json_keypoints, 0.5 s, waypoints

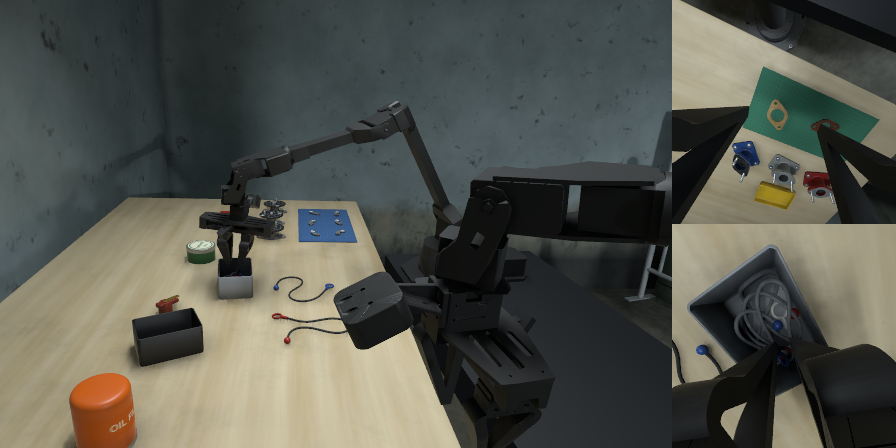R 562 -420 47, 8 0 -100, 97 -25 8, 13. L 348 225 175, -1 -4 -100, -6 100 -4, 66. Camera 523 542 466, -17 -93 -32, -99 17 4
{"right": {"points": [552.6, -420.3, 166.9, 546.2, -416.1, 46.0, 577.9, -424.3, 48.5]}, "left": {"points": [349.3, 230.3, 295.2, 345.2, 268.3, 173.6, 350.7, 182.6, 177.0]}}

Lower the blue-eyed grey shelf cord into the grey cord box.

{"right": {"points": [549.1, -424.2, 196.3, 546.4, -419.8, 75.3, 578.0, -428.1, 78.8]}, "left": {"points": [349.5, 230.3, 295.1, 345.3, 268.3, 173.5, 350.7, 182.5, 176.9]}}
